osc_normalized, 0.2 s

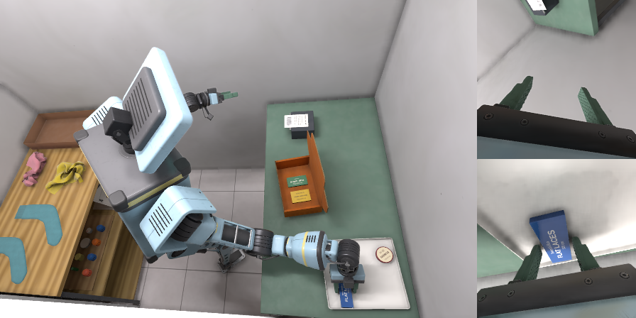R 321 -694 21, -29 -34 -89, 76 -65 0, 53. L 530 213 231, 92 -22 -33, 0 84 -54, 79. Base. Camera 125 -663 1229, 18 49 -85, 77 -61 -19

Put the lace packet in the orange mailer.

[0.000, 0.000, 0.006, 0.000, 0.000, 0.000, 0.09, 0.000, 0.000, 0.000, 0.000, 0.000, 0.000, -0.44, 0.000, 0.000, 0.000]
